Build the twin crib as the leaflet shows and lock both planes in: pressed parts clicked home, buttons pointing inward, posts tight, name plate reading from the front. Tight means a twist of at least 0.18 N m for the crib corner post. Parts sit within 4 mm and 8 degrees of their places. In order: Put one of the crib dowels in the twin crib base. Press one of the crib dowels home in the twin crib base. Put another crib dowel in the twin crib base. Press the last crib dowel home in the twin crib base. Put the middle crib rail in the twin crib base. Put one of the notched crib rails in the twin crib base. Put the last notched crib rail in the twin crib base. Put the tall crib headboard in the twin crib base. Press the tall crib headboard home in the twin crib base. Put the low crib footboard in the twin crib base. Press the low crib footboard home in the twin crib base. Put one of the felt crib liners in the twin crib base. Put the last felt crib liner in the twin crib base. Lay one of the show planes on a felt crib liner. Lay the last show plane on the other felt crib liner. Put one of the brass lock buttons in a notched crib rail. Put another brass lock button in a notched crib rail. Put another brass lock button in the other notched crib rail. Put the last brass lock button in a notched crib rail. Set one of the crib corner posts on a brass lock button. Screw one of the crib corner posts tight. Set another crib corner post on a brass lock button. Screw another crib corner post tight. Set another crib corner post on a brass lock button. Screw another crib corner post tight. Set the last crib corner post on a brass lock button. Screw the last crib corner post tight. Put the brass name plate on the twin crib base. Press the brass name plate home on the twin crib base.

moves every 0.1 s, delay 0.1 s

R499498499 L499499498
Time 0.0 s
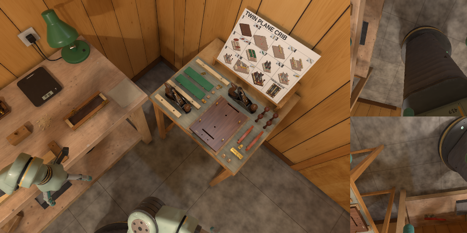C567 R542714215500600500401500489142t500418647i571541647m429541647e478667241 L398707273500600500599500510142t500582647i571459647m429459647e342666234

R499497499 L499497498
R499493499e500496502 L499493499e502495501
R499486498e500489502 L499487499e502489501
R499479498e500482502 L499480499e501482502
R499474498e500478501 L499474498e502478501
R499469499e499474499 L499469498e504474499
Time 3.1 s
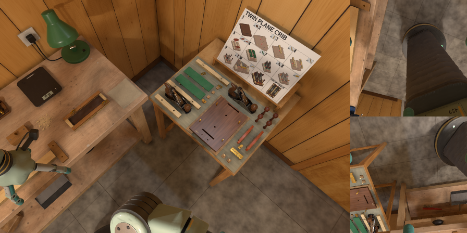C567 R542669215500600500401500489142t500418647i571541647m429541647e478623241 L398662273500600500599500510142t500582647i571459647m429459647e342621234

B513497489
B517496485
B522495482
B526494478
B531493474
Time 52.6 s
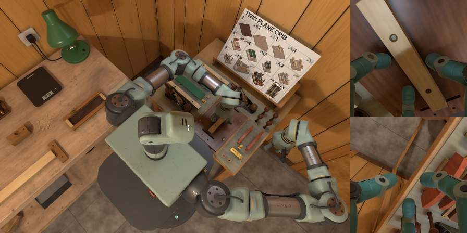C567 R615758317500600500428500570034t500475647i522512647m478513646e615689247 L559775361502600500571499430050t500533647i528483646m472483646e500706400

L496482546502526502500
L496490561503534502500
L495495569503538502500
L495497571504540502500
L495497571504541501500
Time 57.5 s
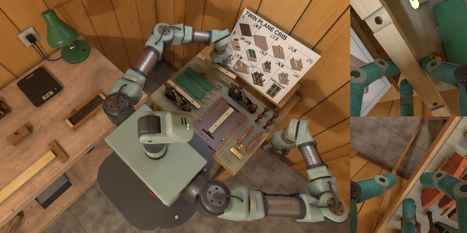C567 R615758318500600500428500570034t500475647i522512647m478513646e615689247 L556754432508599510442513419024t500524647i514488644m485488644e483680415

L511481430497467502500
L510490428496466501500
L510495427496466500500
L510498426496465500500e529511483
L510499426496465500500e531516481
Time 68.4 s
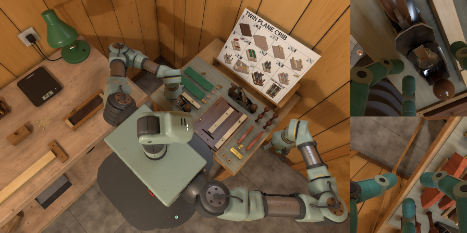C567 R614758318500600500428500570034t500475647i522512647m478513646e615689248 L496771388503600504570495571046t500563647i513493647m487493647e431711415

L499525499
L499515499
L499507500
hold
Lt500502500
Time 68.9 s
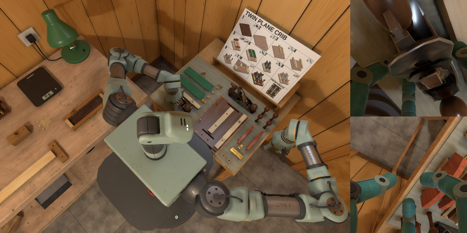C567 R614758318500600500428500570034t500475647i522512647m478513646e615689248 L496779388504600504570494571046t500563647i513493647m487493647e430716413

L499500499t500506500
Lt500493501i497502500m503502500
Lt500472500
hold
hold
Li498503499m502504499
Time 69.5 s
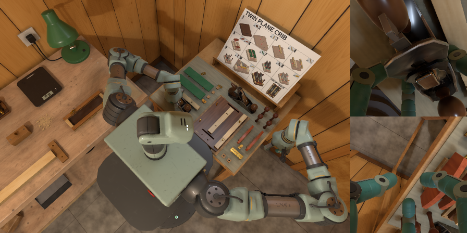C567 R615758318500600500428500570034t500475647i522512647m478513646e615689248 L497779388505600505570493571037t500552648i511492647m489492647e429716413

Li497507498m502507498
Li496509496m503510496
Li496512495m503512495
Li496514494m504514494
Li495515494m504515494
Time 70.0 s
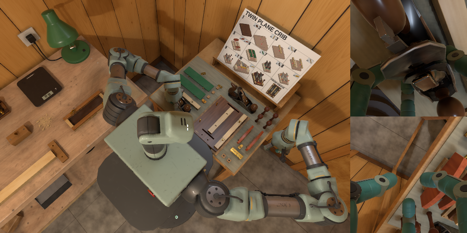C567 R614758318500600500428500570034t500475647i522512647m478513646e615689247 L497779388504600505570493571036t500552648i510492647m489492647e430716413

hold
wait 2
L498498499
L498496499
L498495499
L498494498
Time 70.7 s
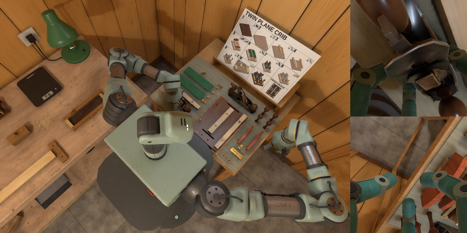C567 R615758318500600500428500570034t500475647i522512647m478513646e615689248 L496779387504600505570494571036t500554648i510495646m489495646e429716413

L497494497
hold
L498495497
L498496498
L498497498
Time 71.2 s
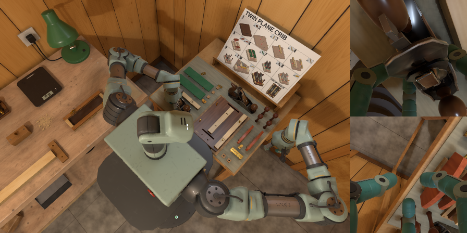C567 R614758318500600500428500570034t500475647i522512647m478513646e615689247 L495779387503600504570495571036t500555648i510495646m489495646e429715413

L499499499
L499500499
L499501499
L499501499
hold
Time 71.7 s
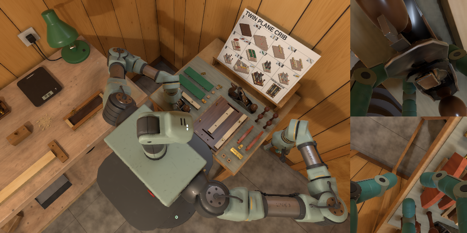C567 R614758317500600500428500570034t500475647i522512647m478513646e615689247 L495779386504600504570494571036t500555648i510495646m489495646e429716413

hold
Lt500513499i509495499m491495499
Lt500520497
Lt500525496m491495499
Lt500508499i510494500m490494500
Lt500491501i506496501m494496501
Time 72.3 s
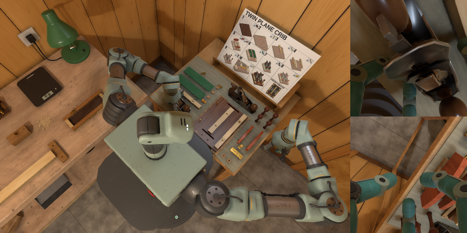C567 R614758318500600500428500570034t500475647i522512647m478513646e615689248 L495780386504600504570494571061t500575645i518491645m481491645e429716413

Lt500484502i503498501m498498501
Lt500487501m501499502
Lt500493500i499500501m502500501
hold
hold
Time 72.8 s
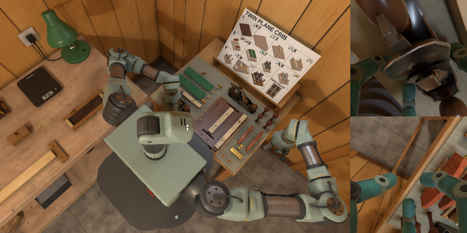C567 R614758318500600500428500570034t500475647i522512647m478513646e615689248 L495780386504600504570494571056t500559647i522488647m478488647e429716413

hold
L500484500
L500468500
L500454500
L501451501499500501500
L508449509498500502500
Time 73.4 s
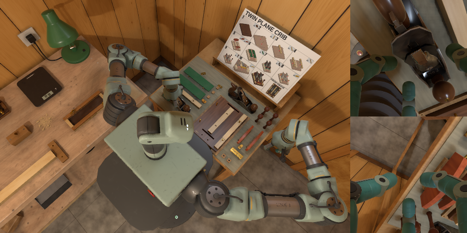C567 R614758318500600500428500570034t500475647i522512647m478513646e615689248 L495768387504600504570494571056t500558647i522488647m479488647e430711415

L517452518496500504500
L528471530493501506500
L533496535491501508500
L528524531493501507500
L518541521496500505500
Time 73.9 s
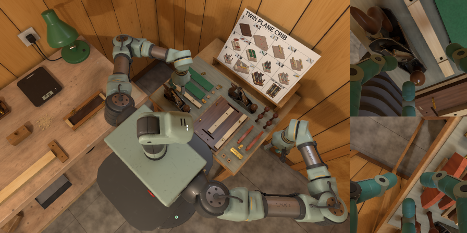C567 R615758318500600500428500570034t500475647i522512647m478513646e615689248 L505756397495600495570507571056t500558647i522488647m479488647e439702419

L508543510
L502535503
L499520499
hold
hold
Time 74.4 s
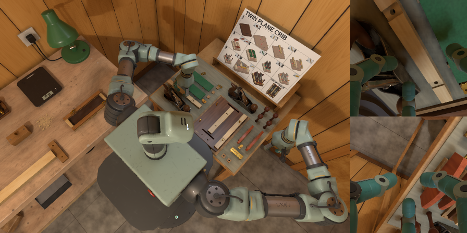C567 R614758318500600500428500570034t500475647i522512647m478513646e615689247 L509771401492599492570511571056t500558647i522488647m479488647e444709417

L499499500500500500500
hold
hold
Lt500494500i505497500m495497500
L499498499t500486500
hold
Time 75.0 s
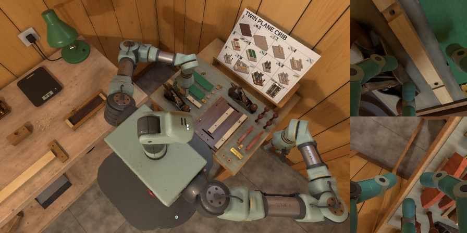C567 R615758318500600500428500570034t500475647i522512647m478513646e615689247 L509771401492599492570511571056t500557647i522488647m478487647e444709417

Lt500488500
Lt500488500
Lt500488500
Lt500494500i499500500m501500500
Lt500494498i489506496m510506496
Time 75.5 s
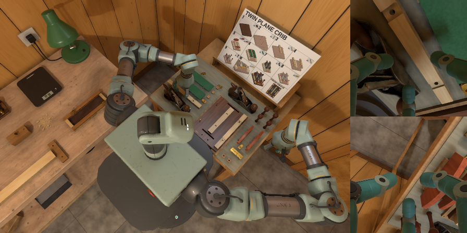C567 R615758318500600500428500570034t500475647i522512647m478513646e615689247 L509771401492599492570511571049t500537647i526485647m474485647e444709417

Lt500496500i499500500m501500500
Lt500493499i494504498m506504498
L500501500t500488497i490506496m511506496
L501509501500499500500t500500501i504498501m496498501
L503519502500498500500t500503501
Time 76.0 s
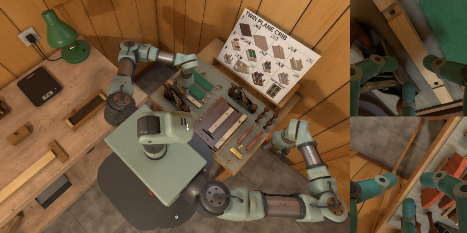C567 R614758318500600500428500570034t500475647i522512647m478513646e615689247 L509771401492599492570511571031t500527645i519489644m481489644e444709417

L502525502
L501525501500499499500
L499516500
L499507499
hold
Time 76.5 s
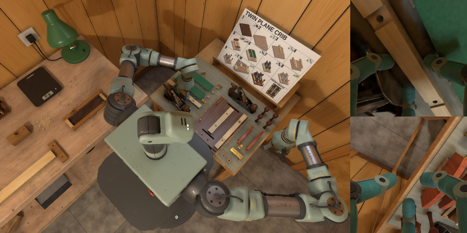C567 R615758318500600500428500570034t500475647i522512647m478513646e615689247 L510781402492599492569511572043t500530646i525486646m475485646e445714415

L499499499
hold
Lt500496500i497502500m503502500
Li496502500m504502500
Lt500496500i496502500
Lt500496500i496502500m504502500
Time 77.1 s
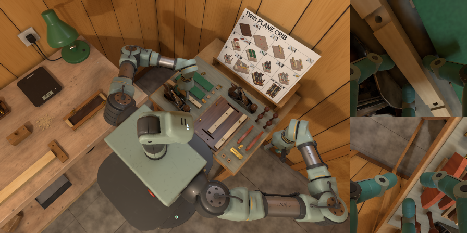C567 R615758318500600500428500570034t500475647i522512647m478513646e615689247 L510782402493599492569511572040t500528646i525486647m475486646e444715415

Lt500501500i496502500m504502500
Lt500501500
Lt500497499i497502499m503502499
Lt500492498i494504497m506504497
L499495500t500489496i491506495m509506495
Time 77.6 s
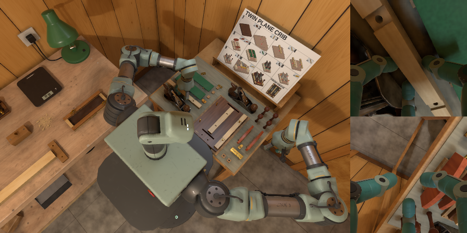C567 R614758318500600500428500570034t500475647i522512647m478513646e615689247 L510782402493599492569511572033t500527647i520488647m480488646e444715415

L500477500
L500456499500499500500t500490497i492506497m507506497
L504441496500495500500i495506498
L508439491501489500500m504505498
L518446482502476499500t500490496
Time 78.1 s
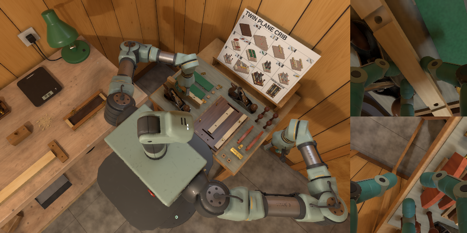C567 R614758318500600500428500570034t500475647i522512647m478513646e615689247 L510769402493599492567511573024t500525647i513489644m486489644e445708418

L527456474502465499500
L533470467502456499500
L536481466503453499500e545506494
L536491464504452499500i497506497m502506498e546505492
L537497465504451500500e550499490
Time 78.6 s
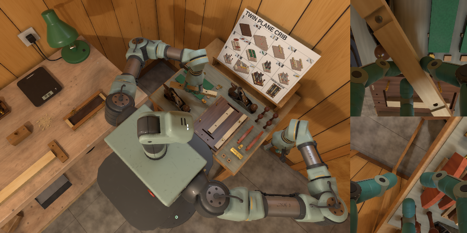C567 R615758318500600500428500570034t500475647i522512647m478513646e615689247 L523751391499600494520507598023t500524647i513489645m486489644e458705418

L536503464503451501500e550496488
L536510465503452501500e549498485
L533521468503456501500i498507498m502506498e544505482
L528531473503462501500e537510481
L518534482502474501500e522515485
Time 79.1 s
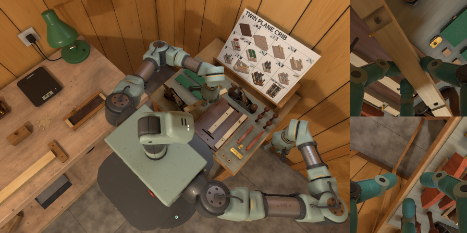C567 R615758317500600500428500570034t500475647i522512647m478513646e615689247 L540754375500600500447500585023t500525647i513489644m486489644e481705412

L508530491501486500500e509516490
L500518497
L498507500
L498500500
hold
